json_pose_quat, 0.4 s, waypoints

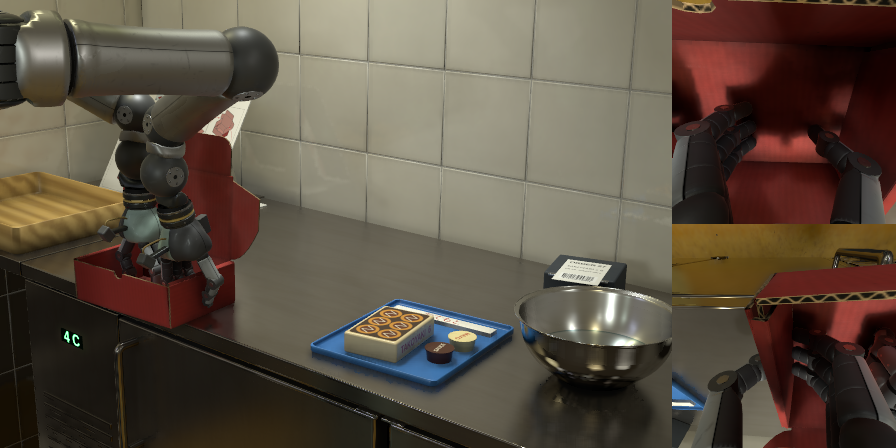R 524 -95 31, 24 -6 -97, -6 99 -8, 11, tips 0 -13 142, 23 17 145, 0 16 145, -23 14 145. L 525 56 20, 1 -1 -100, -2 100 -1, 59, tips 0 37 144, 23 -44 146, 0 -40 146, -23 -40 146. Base. Camera -558 -1325 632, 73 63 -28, 65 -76 0
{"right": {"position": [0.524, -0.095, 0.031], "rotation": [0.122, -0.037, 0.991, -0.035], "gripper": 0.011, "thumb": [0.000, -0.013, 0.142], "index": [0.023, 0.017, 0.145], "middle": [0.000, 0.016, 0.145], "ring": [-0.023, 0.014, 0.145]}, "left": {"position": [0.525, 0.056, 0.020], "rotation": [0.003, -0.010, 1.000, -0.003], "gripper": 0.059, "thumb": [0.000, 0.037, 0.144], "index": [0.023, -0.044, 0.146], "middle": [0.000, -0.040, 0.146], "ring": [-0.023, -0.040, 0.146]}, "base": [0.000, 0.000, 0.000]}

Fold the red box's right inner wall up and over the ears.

{"right": {"position": [0.525, -0.093, 0.031], "rotation": [0.122, -0.037, 0.991, -0.034], "gripper": 0.000, "thumb": [0.000, 0.004, 0.134], "index": [0.023, 0.008, 0.143], "middle": [0.000, 0.007, 0.142], "ring": [-0.023, 0.005, 0.142]}, "left": {"position": [0.524, 0.061, 0.009], "rotation": [0.003, -0.010, 1.000, 0.006], "gripper": 0.065, "thumb": [0.000, 0.042, 0.144], "index": [0.023, -0.041, 0.146], "middle": [0.000, -0.041, 0.146], "ring": [-0.023, -0.041, 0.147]}}
